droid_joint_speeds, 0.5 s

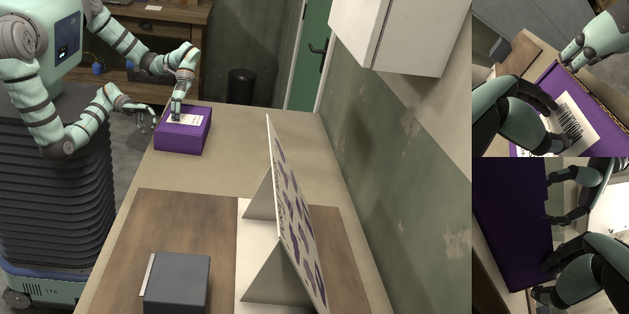R joints 21 5 -67 107 -18 -145 102, 367 -69 52, 44 -66 -61, 79 -4 62, 21, tips 12 22 104, 18 55 105, 3 56 105. L joints 50 20 -31 98 99 -105 -1, 448 -4 84, 1 0 -100, 4 100 0, 35, tips 13 -16 104, 18 -63 105, 3 -64 106. Torso joints 230. Base. Camera 632 -1162 657, 2 85 -53, 99 4 10

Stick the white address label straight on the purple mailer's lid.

[0.00, 0.00, 0.00, 0.00, 0.00, 0.00, 0.00, 0.73, 0.000, 0.000, 0.000, -0.001, 0.004, 0.002, 0.000, 0.000, 0.000, -0.07, 0.04, -0.04, 0.17, -0.02, 0.01, 0.10, 0.54, 0.000, 0.000, 0.000, 0.000, 0.000, 0.000, 0.001, 0.002, 0.000, 0.000, 0.000, 0.000, 0.000]
